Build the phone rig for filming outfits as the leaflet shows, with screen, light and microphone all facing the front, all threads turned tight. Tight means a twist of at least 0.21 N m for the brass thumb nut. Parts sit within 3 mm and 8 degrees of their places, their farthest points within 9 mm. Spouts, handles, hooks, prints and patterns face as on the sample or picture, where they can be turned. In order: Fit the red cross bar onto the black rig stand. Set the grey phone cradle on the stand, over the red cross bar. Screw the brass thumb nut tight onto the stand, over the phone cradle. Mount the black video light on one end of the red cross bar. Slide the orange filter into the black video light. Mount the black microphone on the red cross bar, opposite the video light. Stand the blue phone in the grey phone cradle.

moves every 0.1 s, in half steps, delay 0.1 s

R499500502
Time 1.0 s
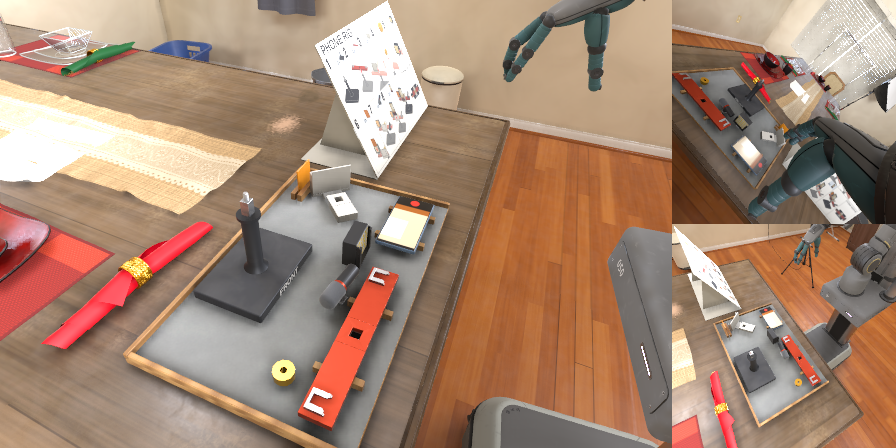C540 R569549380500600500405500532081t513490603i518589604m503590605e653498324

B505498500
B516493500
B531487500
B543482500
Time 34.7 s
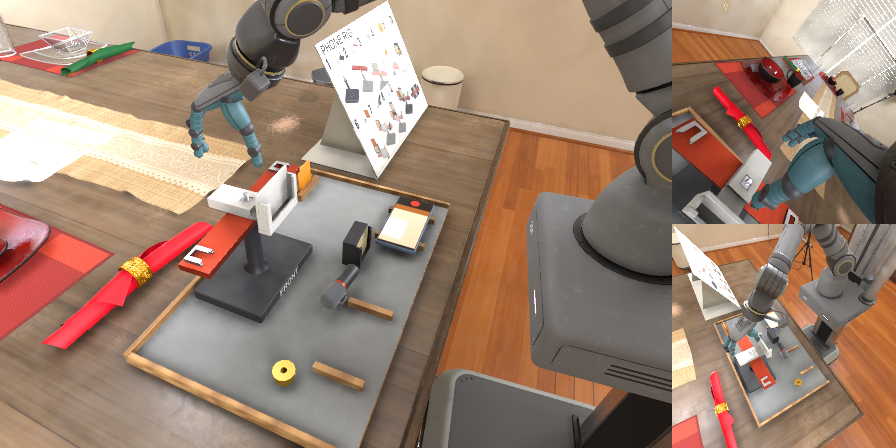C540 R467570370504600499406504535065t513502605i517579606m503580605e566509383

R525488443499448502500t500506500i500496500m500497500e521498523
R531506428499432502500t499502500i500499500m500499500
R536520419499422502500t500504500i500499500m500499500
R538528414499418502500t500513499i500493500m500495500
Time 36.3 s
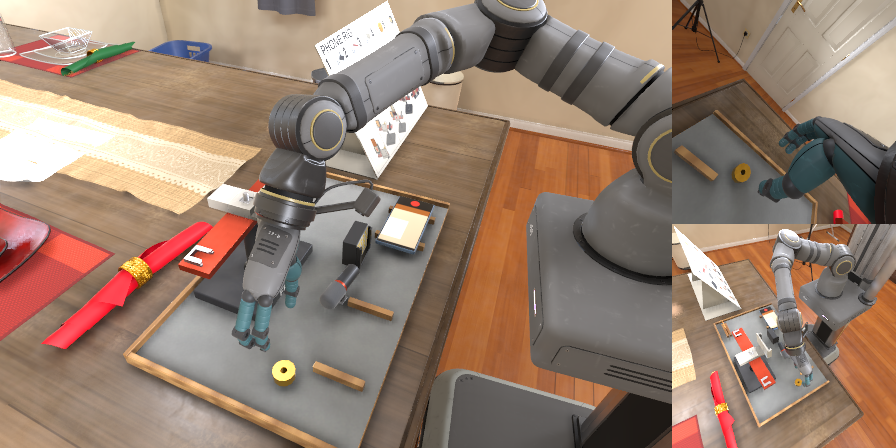C540 R486604324500600500458500409050t513508605i518571606m503571605e554543397

R503564499500498500500
R502536501
hold
hold
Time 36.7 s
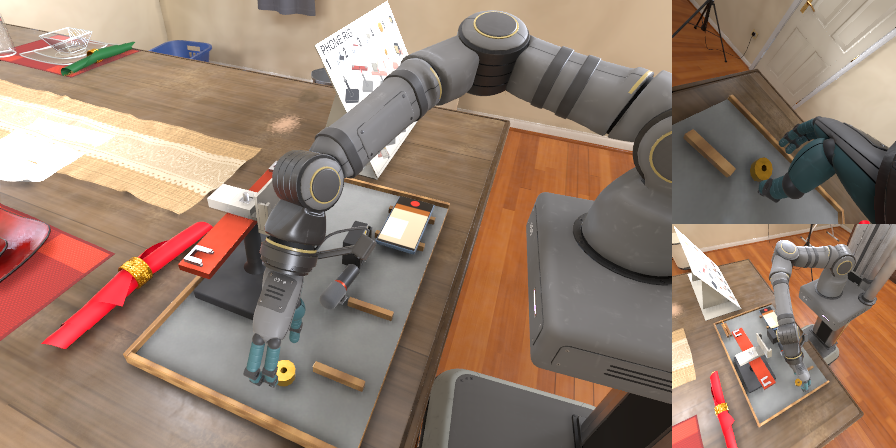C540 R486615323500600500460500409050t513508605i518571606m503571605e553547397

hold
hold
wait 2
R502514501t500504500i500495500m500495500
R502530501
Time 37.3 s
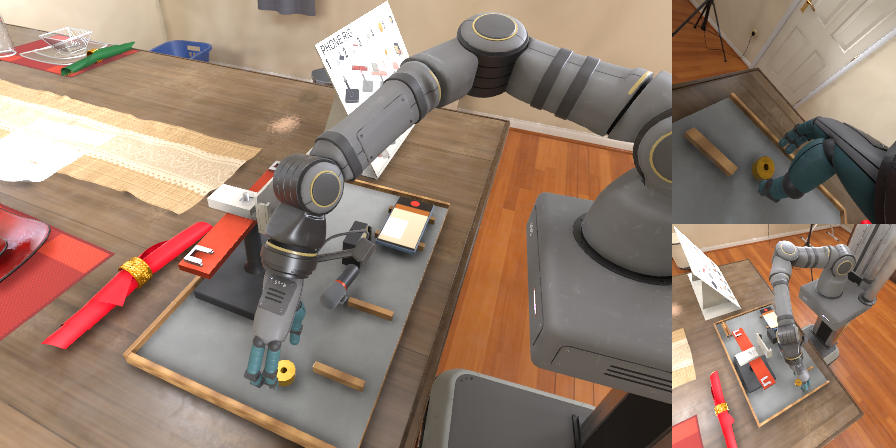C540 R486616323500600500460500409049t513509605i518570606m503570605e553547397

R502542501t500504500m500495500
R502542501t500504500i500495500m500495500
R502530501t500504500i500495500m500495500
Rt500504500i500494500m500495500
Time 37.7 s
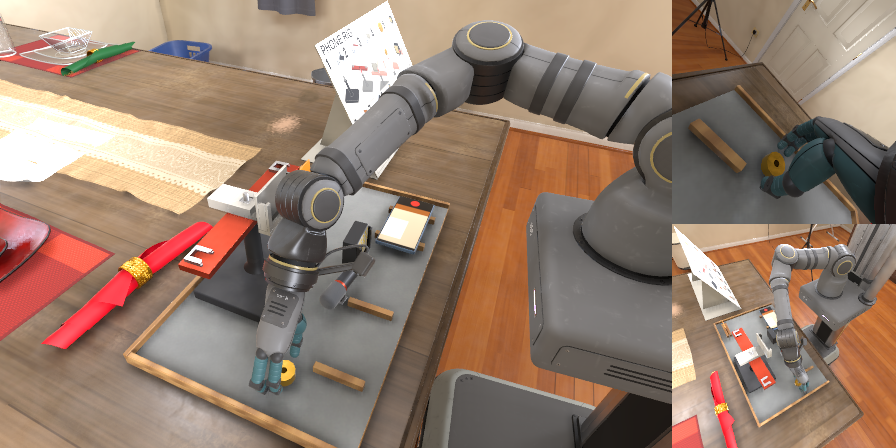C540 R487622323500600500460500409037t513514605i518564606m503563605e552550396

Rt500504500i500494500m500495500
Rt500505500i500494500m500495500
Rt500505500i500494500m500495500
Rt500505500i500494500m500495500
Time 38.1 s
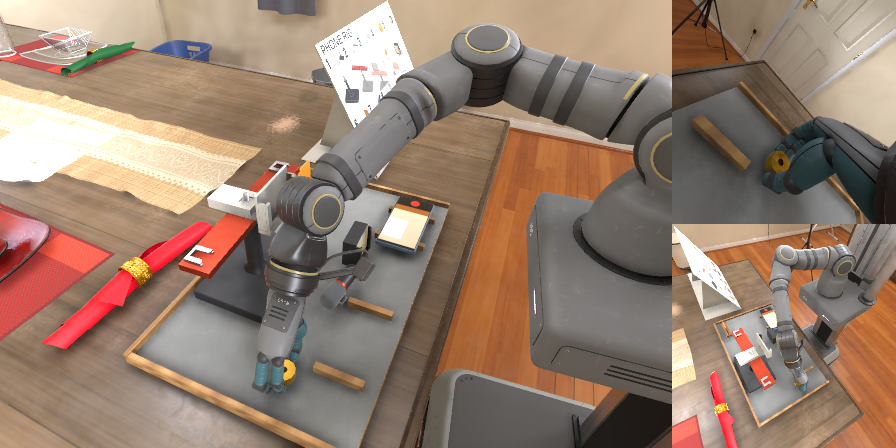C540 R487623323500600500460500409026t513518605i518557606m503557606e552550396

Rt500500499i500498500m500494500
Rt500507498i499495498m500498499
Rt501514497i499492497m500498498
Rt501520495i499490496m500497497
